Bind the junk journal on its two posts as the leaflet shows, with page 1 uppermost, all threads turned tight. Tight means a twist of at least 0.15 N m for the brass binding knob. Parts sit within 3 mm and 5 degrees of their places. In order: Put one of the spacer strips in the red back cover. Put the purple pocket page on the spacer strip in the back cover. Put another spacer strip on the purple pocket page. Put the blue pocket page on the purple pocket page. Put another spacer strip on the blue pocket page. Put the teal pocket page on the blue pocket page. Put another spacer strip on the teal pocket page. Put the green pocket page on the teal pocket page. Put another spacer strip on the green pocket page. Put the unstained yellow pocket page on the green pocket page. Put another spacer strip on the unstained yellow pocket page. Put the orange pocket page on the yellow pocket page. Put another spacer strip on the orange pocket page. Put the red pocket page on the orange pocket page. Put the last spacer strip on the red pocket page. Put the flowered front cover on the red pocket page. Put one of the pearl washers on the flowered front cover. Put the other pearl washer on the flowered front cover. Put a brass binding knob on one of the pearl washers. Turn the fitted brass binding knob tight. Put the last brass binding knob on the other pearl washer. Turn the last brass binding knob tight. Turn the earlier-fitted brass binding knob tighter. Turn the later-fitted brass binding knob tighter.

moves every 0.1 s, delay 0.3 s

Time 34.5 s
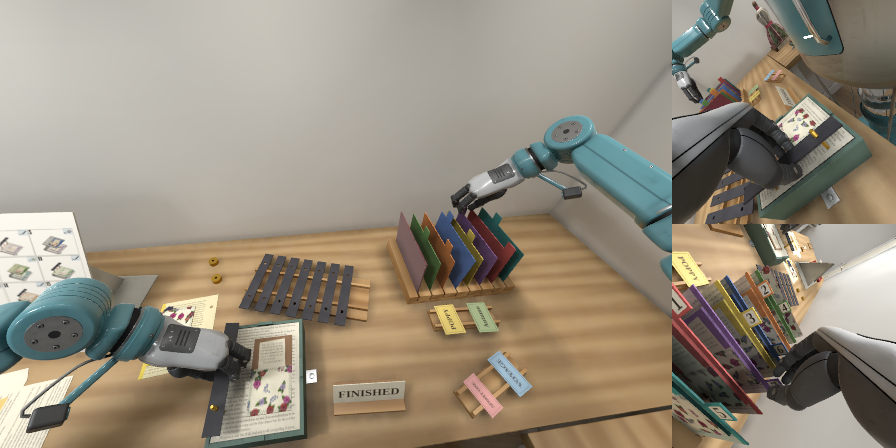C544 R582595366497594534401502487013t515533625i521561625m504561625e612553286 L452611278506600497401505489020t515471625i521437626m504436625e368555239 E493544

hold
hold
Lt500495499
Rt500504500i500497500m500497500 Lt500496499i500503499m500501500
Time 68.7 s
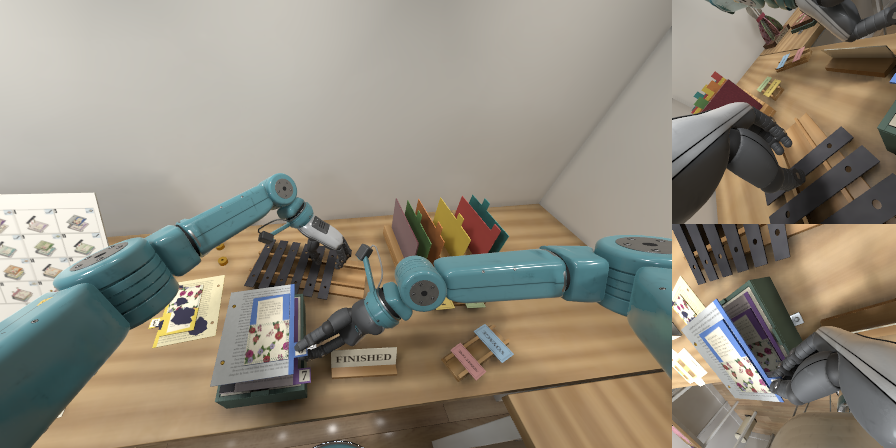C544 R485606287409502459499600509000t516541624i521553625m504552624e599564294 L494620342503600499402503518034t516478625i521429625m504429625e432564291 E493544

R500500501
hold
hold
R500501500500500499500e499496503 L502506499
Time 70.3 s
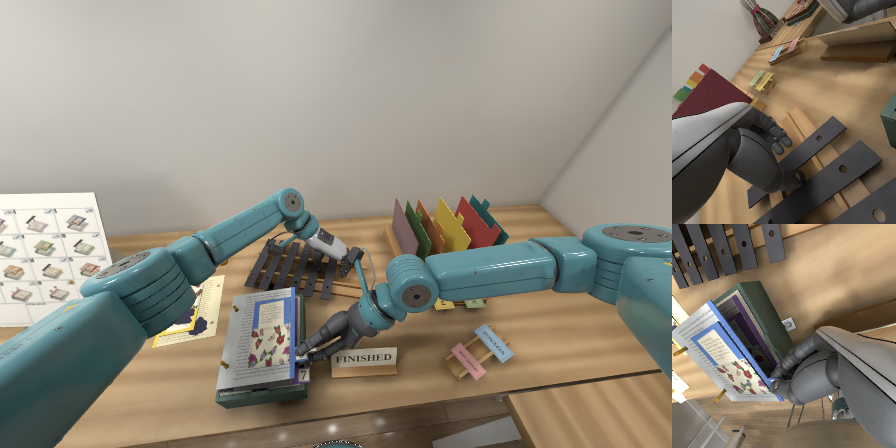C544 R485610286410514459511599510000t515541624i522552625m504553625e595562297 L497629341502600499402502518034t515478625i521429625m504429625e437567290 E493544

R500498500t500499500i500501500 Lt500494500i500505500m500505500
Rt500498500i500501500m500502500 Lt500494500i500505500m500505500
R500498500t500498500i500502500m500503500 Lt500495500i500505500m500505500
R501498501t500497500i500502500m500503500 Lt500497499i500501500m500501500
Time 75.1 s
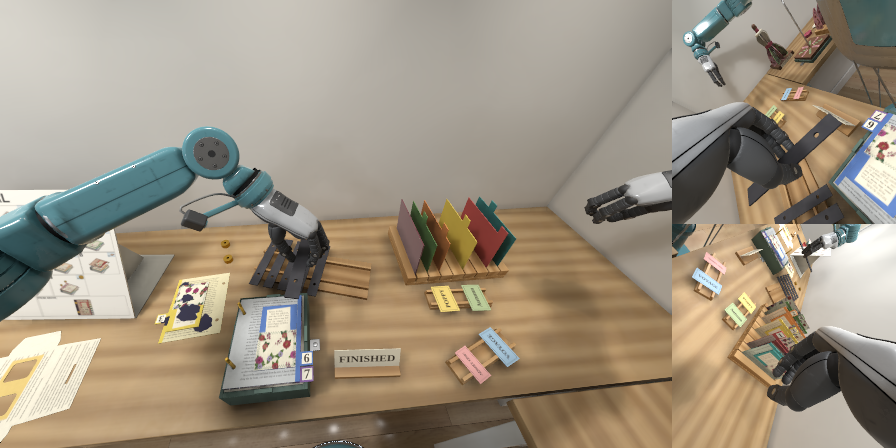C544 R634578338507594534401502513012t516533624i522560625m504561625e631538256 L483585318503600500401503515020t515471625i522435626m504436626e402551286 E493544

B500500551
B500500539
B500500521
hold
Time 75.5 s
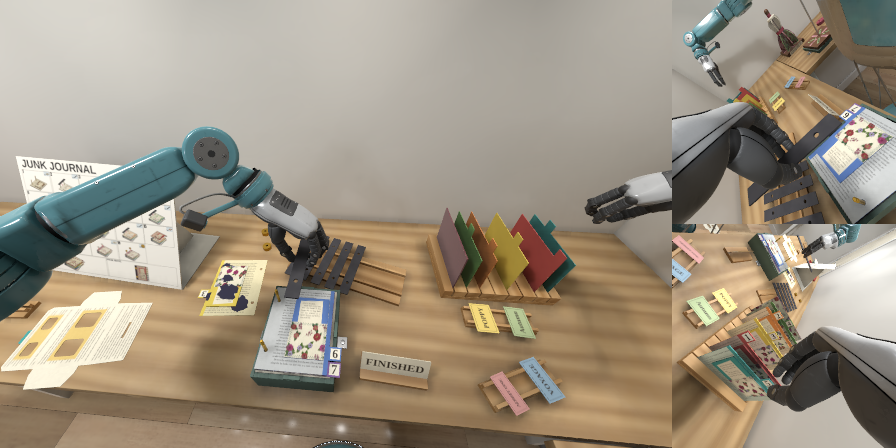C544 R634578338507594534401502513012t516533624i522560625m504561625e632538255 L483585319503600500401503515020t515471625i522435626m504436626e403551287 E493544

hold
hold
hold
hold
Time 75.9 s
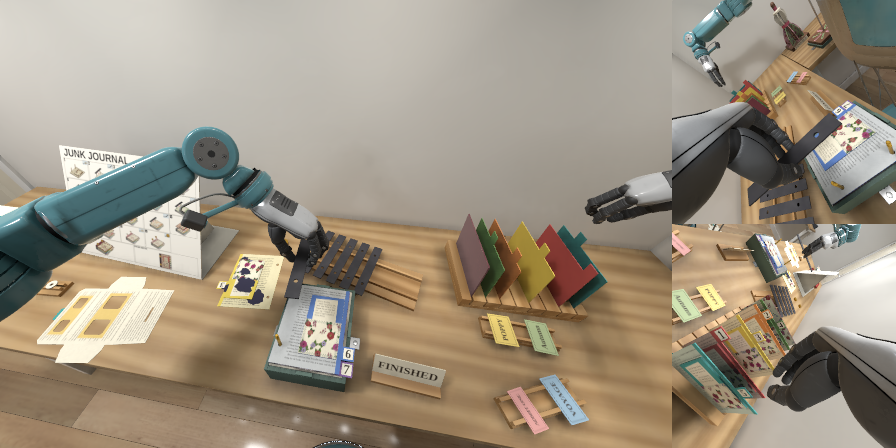C544 R635578338507594534401502513012t516533624i522560625m504561625e631538258 L483585318503600500401503515020t515471625i521435626m504436626e401551285 E493544

hold
R501503497 L497503495
R501508494500501500500 L493507488
R501515496 L487514477
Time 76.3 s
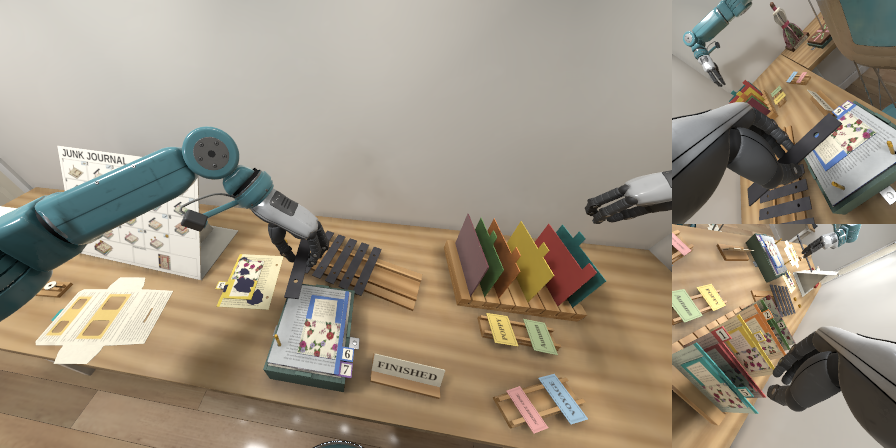C544 R634578338507594534401502513012t516533624i522560625m504561625e631538257 L483585318503600499401503515020t515471625i521435626m504436626e402551285 E493544

R501521500 L483520470
R501520502 L483527471
R500514502 L487529477500501500500
R500507501 L492525487
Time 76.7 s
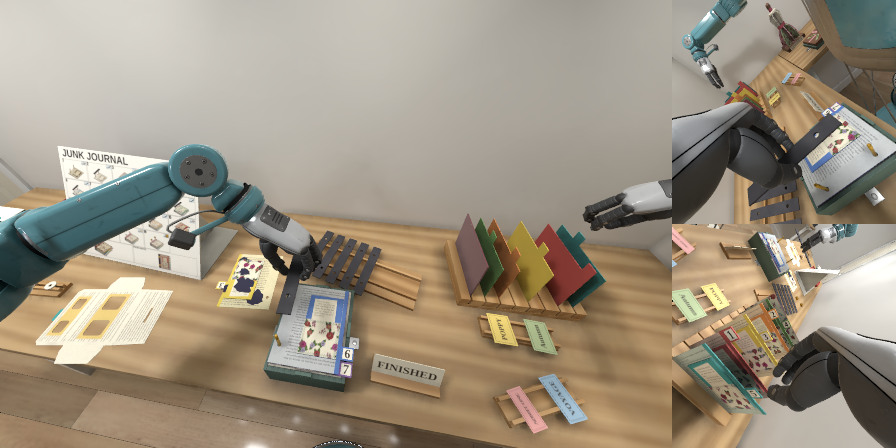C544 R635583337507594534401502514012t516533624i522560625m504561625e631539255 L479590312503600500401503515020t515471625i522435626m504436626e397553281 E493544

L497518495
R500501500 L500509499
hold
hold
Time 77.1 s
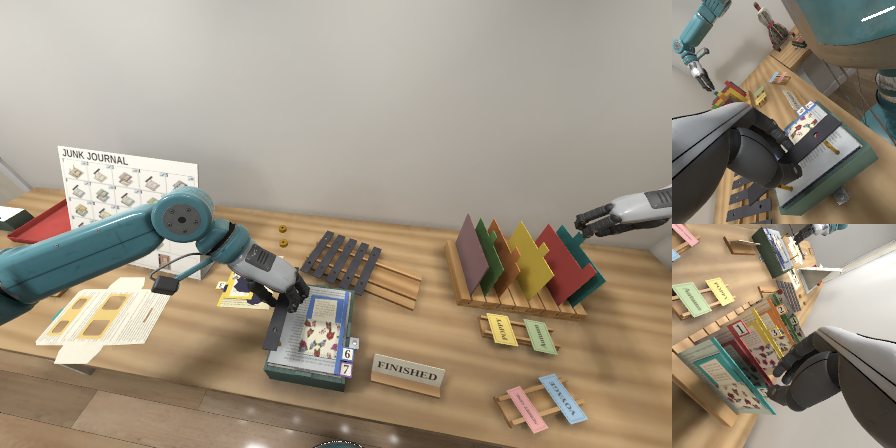C544 R635588337507594534401502514012t516533624i522560625m504561625e631540256 L474601303503600500401503516020t515471625i522435626m504436626e389559273 E493544

hold
L500505501500501500500
L501509501500503500500
hold
L500502500
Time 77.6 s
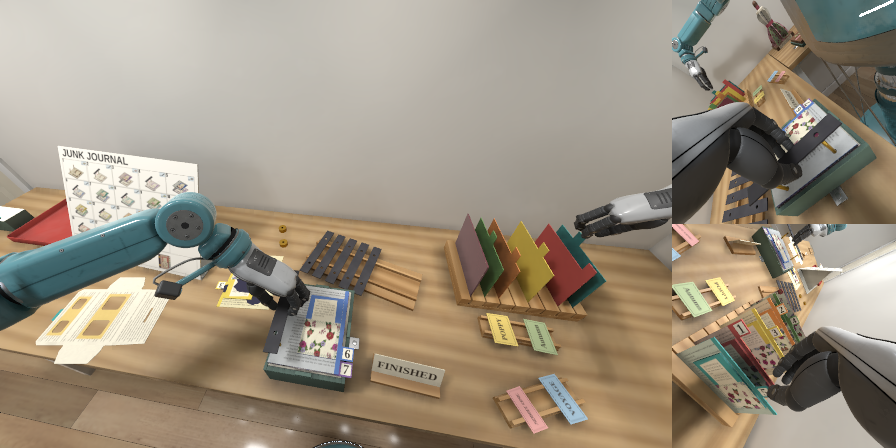C544 R635588337507594534401502514012t516533624i522560625m504561625e631540256 L474602303503600500401503516020t515471625i521435626m504436626e389560273 E493544

L499502500
L500503500
L501503500
L501502500
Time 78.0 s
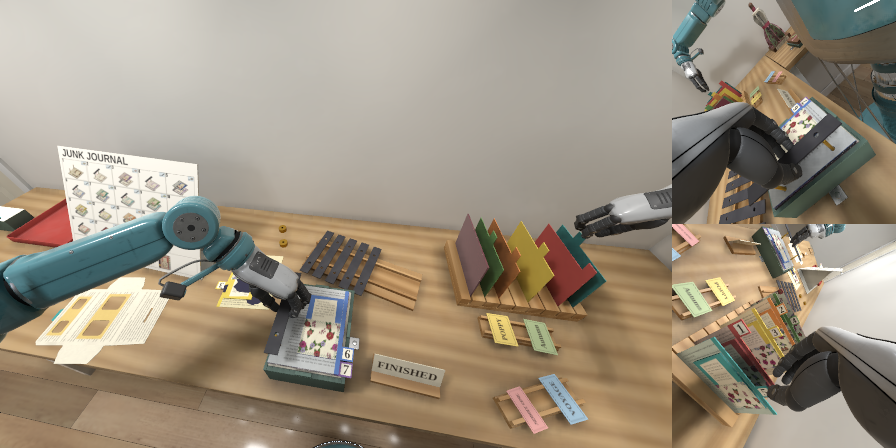C544 R635588337507594534401502514012t516533624i522560625m504561625e631540256 L474605303503600500402503518020t515471625i522435626m504436626e390562273 E493544

L500501501
L499501501
L499501500
L499501499
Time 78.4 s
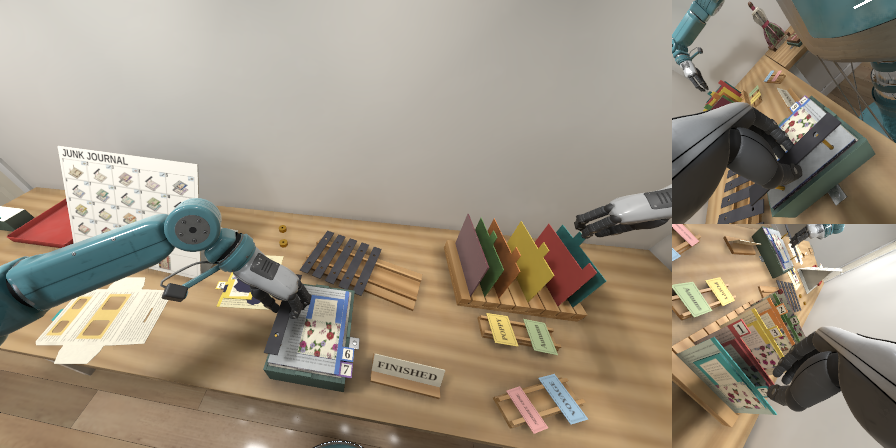C544 R635588337507594534401502514012t516533624i522560625m504561625e631540256 L474606304503600500402503518020t515471625i521436626m504436626e390562273 E493544

hold
L501501500
hold
hold
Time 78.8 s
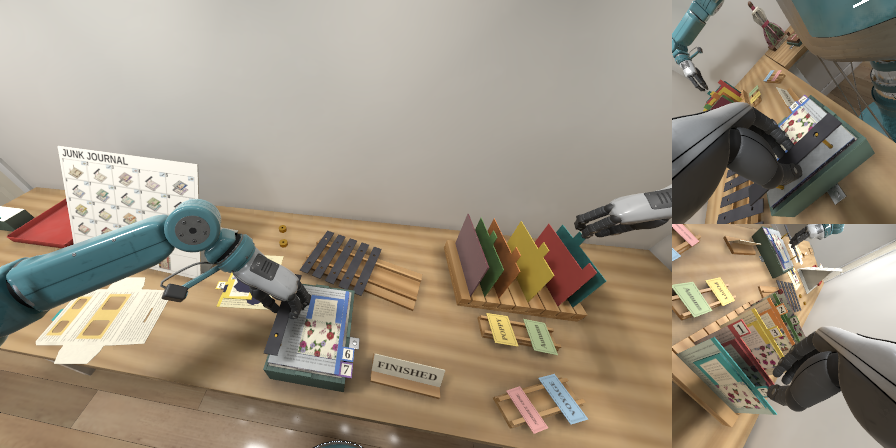C544 R635588337507594534401502514012t516533624i522560625m504561625e631540256 L474606304503600500402503518020t515471625i522436626m504436626e390562273 E493544

hold
R501505502 L500501500
R502510504 L499504500500499500500
R502514505 L500506500
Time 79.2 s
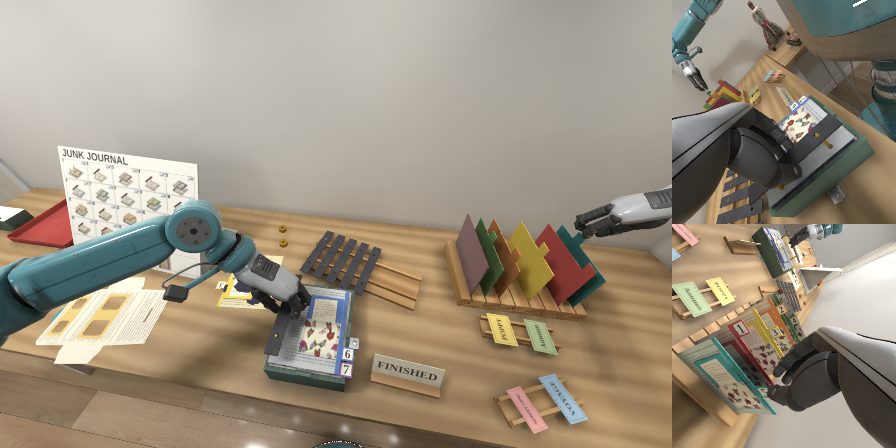C544 R635588337507594534401502514012t516533624i522560625m504561625e631540256 L474606304503600500402503518020t515471625i522436626m504436626e390562273 E493544

R502514505 L500506500
R502513505500499500500 L500509500e500500500
R501511504 L500512500
R501507502 L500511500
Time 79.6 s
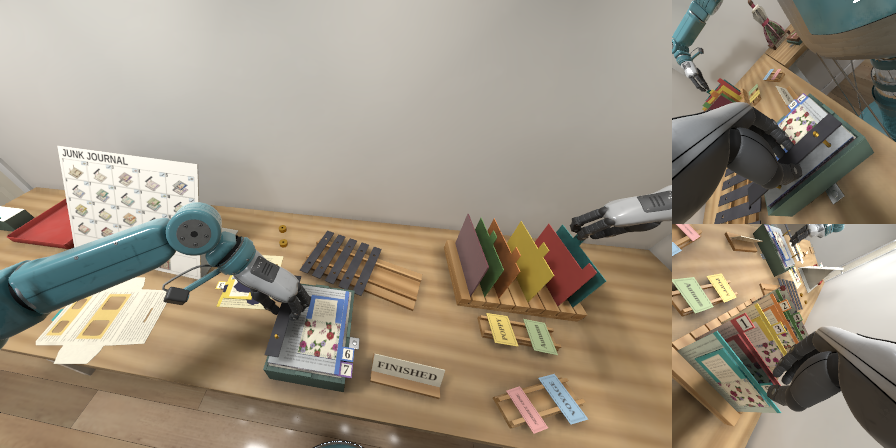C544 R636591338507594534401502514012t516533624i522560625m504561625e631541258 L474608303503600500402503517020t515471625i522436626m504436626e390563272 E493544

L500509500
hold
hold
L500500500
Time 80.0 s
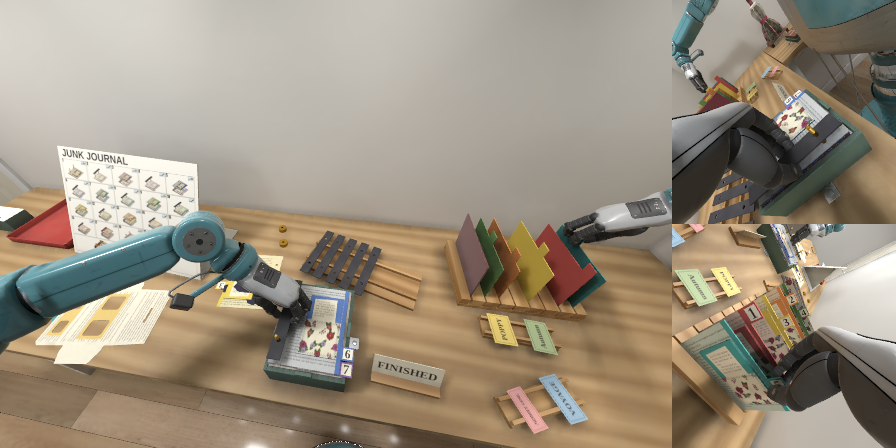C544 R636596340506594534401502513012t516533624i522560625m504561625e630542261 L474612303503600500402503517020t515471625i522436626m504436626e390564272 E493544

hold
Rt500501500i500498500m500497500 Lt501495499i500503499
Rt500504500i500496500m500495500 Lt500498500i500501500m500501500
Ri500495500m500495500 Lt500501500i500499500m500499500
Ri500495500m500495500 Lt500501500m500498500
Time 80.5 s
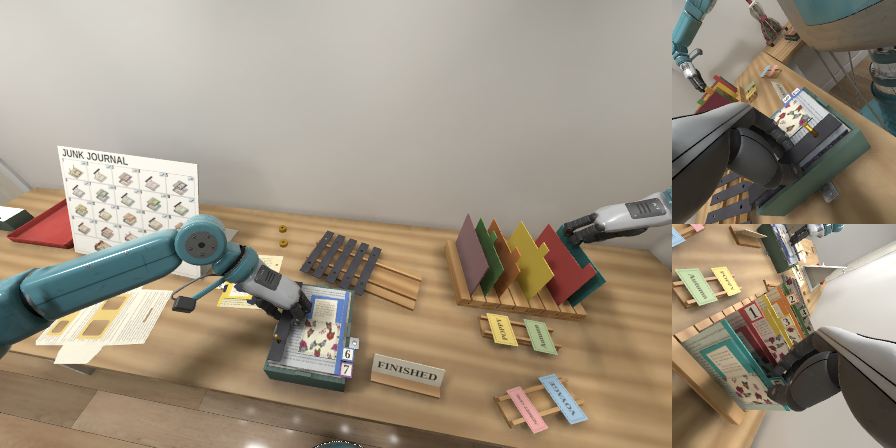C544 R636596340507594534401502513012t516533624i522560625m504561625e630542261 L474613303503600500402503517020t515471625i522436626m504436626e390565272 E493544

Rt499503500i500495500m500495500 Lt500502500i500498500m500498500
Ri500495500m500495500 Lt500502500i500497500m500497500
Rt500503501 Lt500505500i500494500m500494500
Rt500501499i499498499m500499499
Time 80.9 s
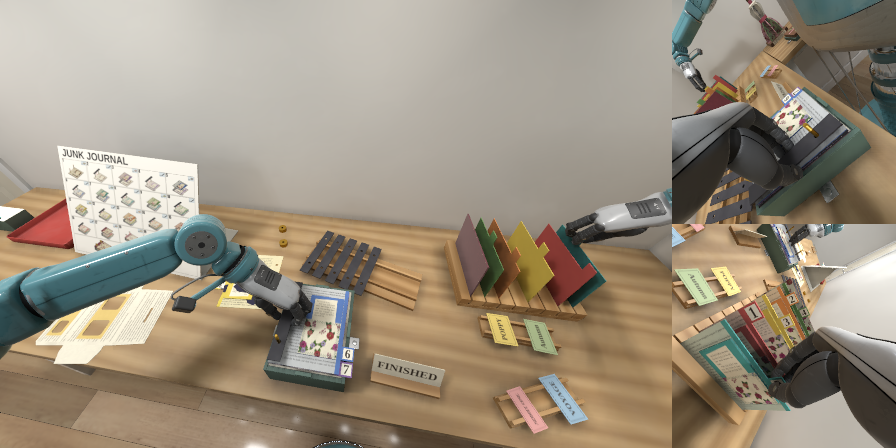C544 R636596340507594534401502513002t516537624i522555625m504555625e630542261 L474613303503600500402503517023t515473625i522434626m504434626e390565272 E493544

Rt501507498i499496498m500499499 Lm500497499
Rt501512495i499493497m501497498
Ri499493497
Rt501512496i499492497m500495498 Li499501500
